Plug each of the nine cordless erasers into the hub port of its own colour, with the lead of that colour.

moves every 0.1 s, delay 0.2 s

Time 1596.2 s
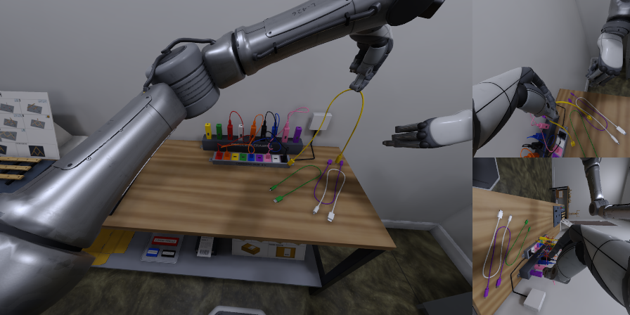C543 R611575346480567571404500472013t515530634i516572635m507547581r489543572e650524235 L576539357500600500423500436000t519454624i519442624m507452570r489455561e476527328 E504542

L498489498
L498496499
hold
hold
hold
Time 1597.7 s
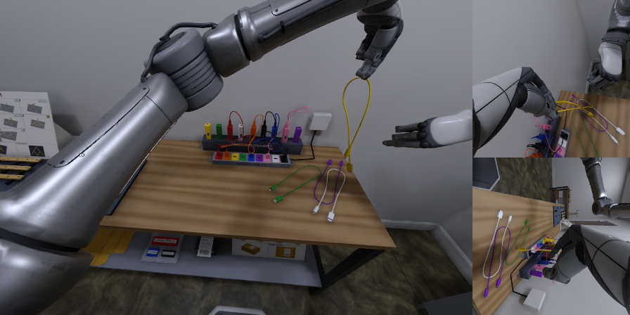C543 R611575346480567571404500473013t515530634i516572635m507547581r489543572e650524235 L576535357500600500423500436000t519454624i519442624m507452570r489455561e477524327 E504542

hold
hold
hold
hold
hold
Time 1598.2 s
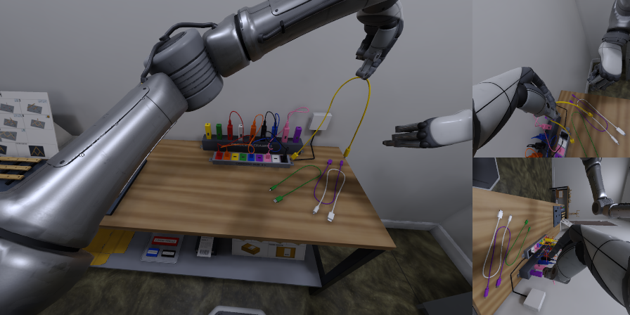C543 R611575346480567571404500473013t515530634i516572635m507547581r489543572e650524235 L576535357500600500423500436000t519454624i519442624m507452570r489455561e477524326 E504542

hold
hold
hold
hold
hold
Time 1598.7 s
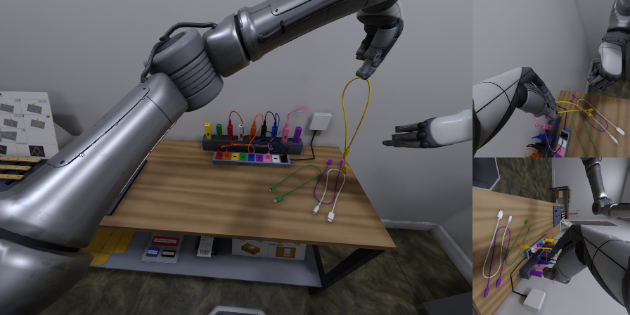C543 R611575346480567571404500473013t515530634i516572635m507547581r489543572e650524235 L576535357500600500423500436000t519454624i519442624m507452570r489455561e477524326 E504542

hold
hold
hold
hold
hold
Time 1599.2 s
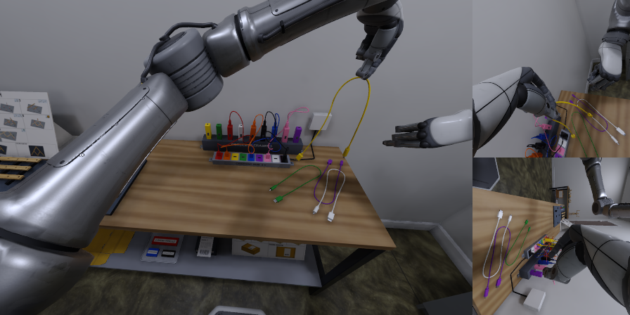C543 R611575346480567571404500473013t515530634i516572635m507547581r489543572e650524235 L576535357500600500423500436000t519454624i519442624m507452570r489455561e477524326 E504542

hold
hold
hold
hold
hold
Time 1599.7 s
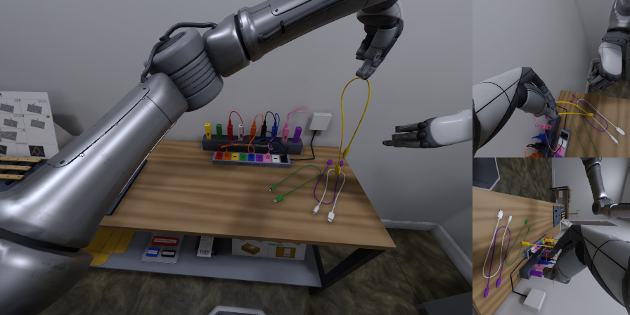C543 R611575346480567571404500473013t515530634i516572635m507547581r489543572e650524235 L576535357500600500423500436000t519454624i519442624m507452570r489455561e477524326 E504542

hold
hold
hold
hold
hold
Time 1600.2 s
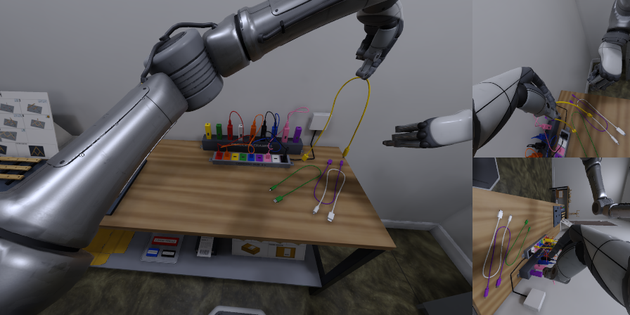C543 R611575346480567571404500473013t515530634i516572635m507547581r489543572e650524235 L576535357500600500423500436000t519454624i519442624m507452570r489455561e477524326 E504542

hold
hold
hold
hold
hold
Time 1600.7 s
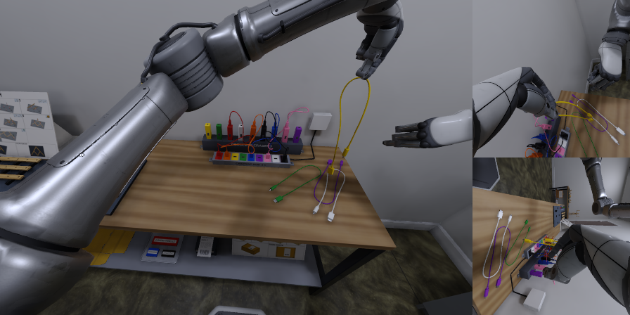C543 R611575346480567571404500473013t515530634i516572635m507547581r489543572e650524235 L576535357500600500423500436000t519454624i519442624m507452570r489455561e477524326 E504542

hold
hold
hold
hold
hold
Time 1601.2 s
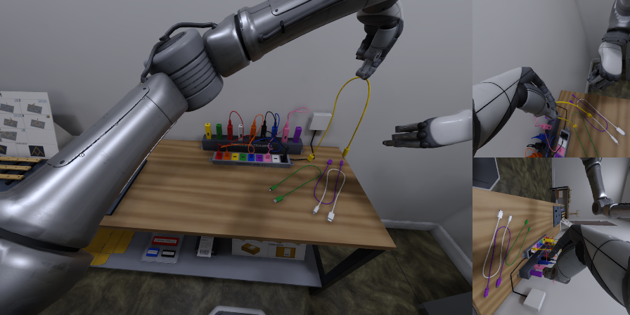C543 R611575346480567571404500473013t515530634i516572635m507547581r489543572e650524235 L576535357500600500423500436000t519454624i519442624m507452570r489455561e477524326 E504542

hold
hold
hold
hold
hold
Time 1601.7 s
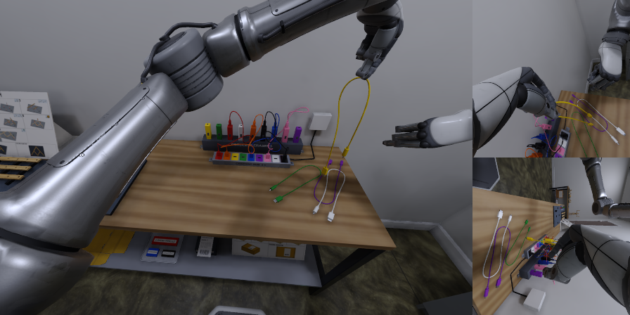C543 R611575346480567571404500473013t515530634i516572635m507547581r489543572e650524235 L576535357500600500423500436000t519454624i519442624m507452570r489455561e477524326 E504542

hold
hold
hold
hold
L494499498
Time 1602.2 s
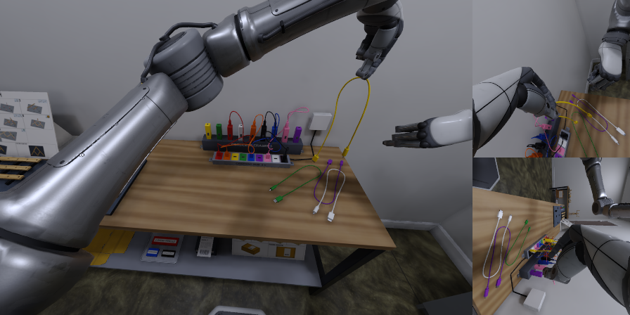C543 R611575346480567571404500473013t515530634i516572635m507547581r489543572e650524235 L576535357500600500423500436000t519454624i519442624m507452570r489455561e477524326 E504542

L489499497
L482499497500501500500
L477499496500502500500
L471499496500502500500
L466500496500503500500
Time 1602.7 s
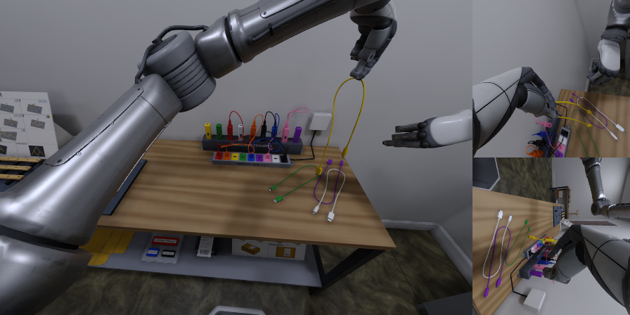C543 R611575346480567571404500472013t515530634i516572635m507547581r489543572e650524235 L570535356500600501423501437000t519454624i519442624m507452570r489455561e471525329 E504542

L461500496499504500500
L455501496499504500500e460507509
L449501497499505500500e455508508
L444500497500505500500e453512507
L441500499499506501500
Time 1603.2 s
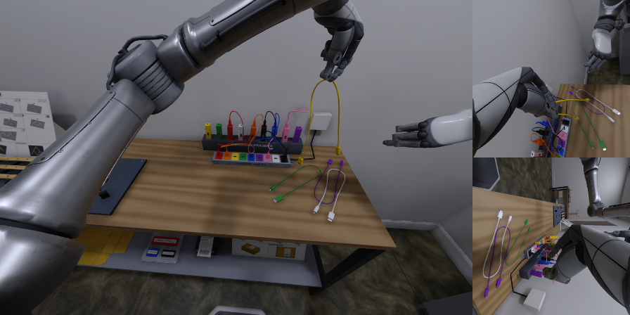C543 R611574346480567571404500472013t515530634i516572635m507547581r489543572e650523235 L550535355501600501419501442000t519454624i519442624m507452570r489455561e451529334 E504542

L441501500499506501500
L441502501499507501500
L442502501499507501500
L441501503499507501500
L442501504499507500500
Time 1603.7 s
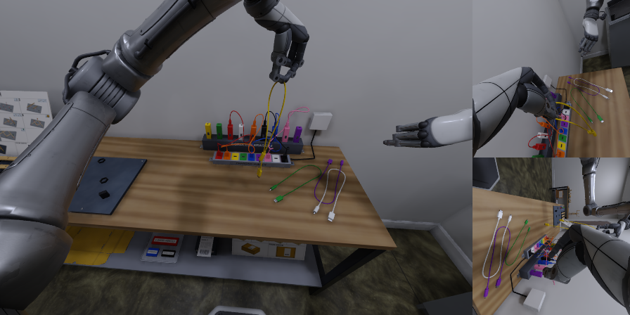C543 R612575346480567571404500472013t515530634i516572635m507547581r489543572e650523235 L521537355501600501413501451000t519454624i519442624m507452570r489455561e426537335 E504542

L442502505499507500500
L442503506499508501500
L441503507500508501500
L441504507500508501500
L442504508499508500500
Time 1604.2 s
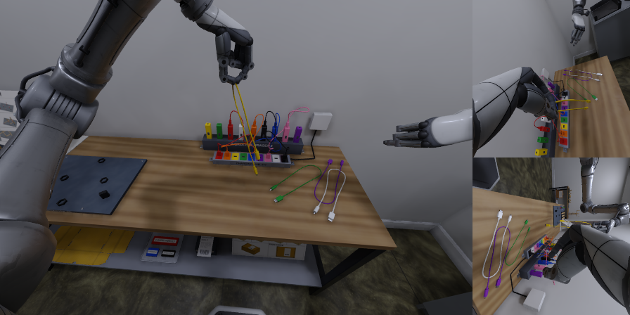C543 R612575346480567571404500472013t515530634i516572635m507547581r489543572e650523235 L489539358501600501407501464000t519454624i519442624m507452570r489455561e404544329 E504542

L443504508499508500500
L443505509499509500500
L443507510500509501500
L443508511500509501500
L443509511500509501500
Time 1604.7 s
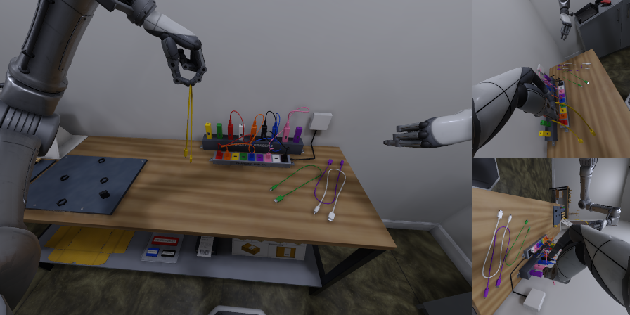C543 R612575346480567571404500472013t515530634i516572635m507547581r489543572e650524235 L464541363501600501403501477000t519454624i519442624m507452570r489455561e387549320 E504542

Re500501503 L444510511499510501500e478497482
L445512512500510500500e479493483
L450513511500509500500e482491484
L456515510500509501500e489494490
L464517509500508501500e492495492
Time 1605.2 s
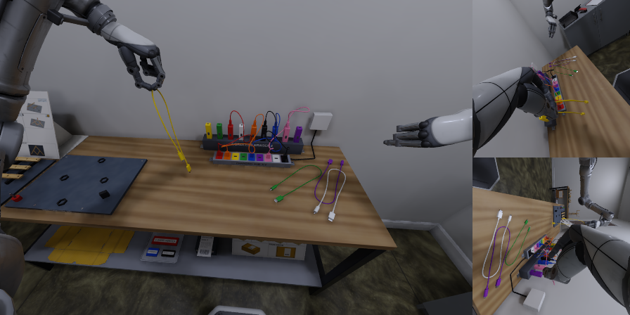C543 R612575346480567571404500472013t515530634i516572635m507547581r489543572e650523235 L436548369501600500400501493000t519454624i519442624m507452570r489455561e375549310 E504542

L471519508500507501500e494496494
L479521505e494501494
L487522502e495507496
L501525499e497513498
R499499499 L514528497e498516499
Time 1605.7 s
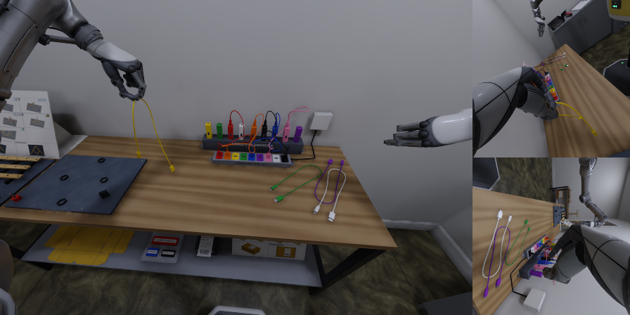C543 R612575346480567571404500473013t515530634i516572635m507547581r489543572e650524235 L423559372500600500400500503000t519454624i519442624m507452570r489455561e371549306 E504542

Re500502503 L526535494e500520500
L534540493e501523500
L537543492
L537543492e508531505
L538543492e511533507
